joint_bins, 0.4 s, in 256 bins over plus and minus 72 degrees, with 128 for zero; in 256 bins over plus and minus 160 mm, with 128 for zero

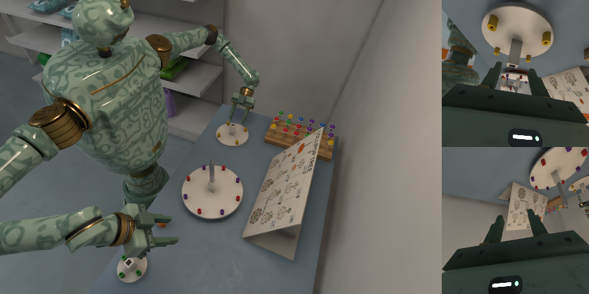R joints 105 90 -100 121 122 -57 -8, 436 -318 287, 46 53 -71, -75 66 1, 50. L joints 73 79 -101 91 158 -72 -88, 360 362 91, -5 -72 -70, 100 -6 0, 56. Torso joints 398. Base. Camera 658 -499 892, -27 61 -74, 91 41 1

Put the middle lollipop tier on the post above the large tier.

128 128 128 128 128 128 128 116 126 127 128 128 128 131 125 130 128 128 128 128
